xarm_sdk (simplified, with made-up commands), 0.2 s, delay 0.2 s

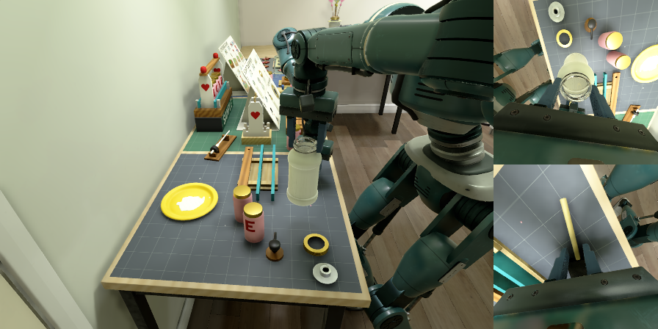R 282 -155 775, 0 0 -100, -79 61 0, 28. L 379 29 997, -1 -3 -100, 81 -58 1, 54. Base. Camera 586 569 1316, -11 -83 -54, -99 16 -5
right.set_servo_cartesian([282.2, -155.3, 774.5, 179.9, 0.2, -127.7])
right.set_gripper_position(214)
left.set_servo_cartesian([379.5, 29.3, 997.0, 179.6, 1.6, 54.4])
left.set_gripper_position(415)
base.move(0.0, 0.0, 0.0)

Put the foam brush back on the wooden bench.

right.set_servo_cartesian([282.0, -155.5, 796.9, 179.9, 0.3, -127.8])
left.set_servo_cartesian([361.5, 0.2, 925.5, 180.2, 1.5, 59.0])
left.set_gripper_position(339)
